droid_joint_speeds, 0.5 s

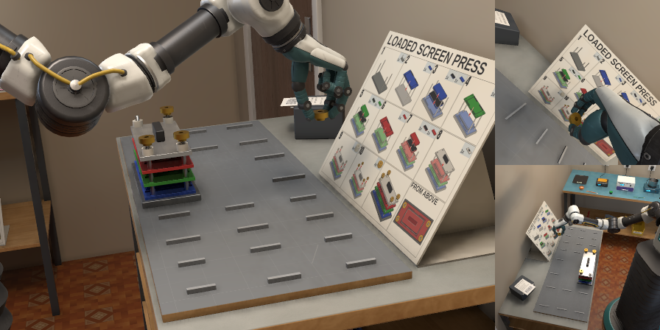R joints 32 34 80 22 -77 14, 561 -498 1029, 1 0 -100, 94 -35 1, 19, tips 15 29 124, 24 63 125, 6 65 125, -10 43 56, -22 42 51. Torso joints 442. Base. Camera -303 -1260 1327, 64 70 -32, 72 -69 -7

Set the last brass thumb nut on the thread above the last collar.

[0.02, 0.02, 0.03, 0.01, -0.04, 0.01, 0.95, 0.000, 0.000, 0.000, 0.000, 0.000, 0.000, 0.000, 0.000, 0.000, 0.000, 0.000, 0.000, 0.000, 0.000, 0.000, 0.000, 0.000, 0.000, 0.000]
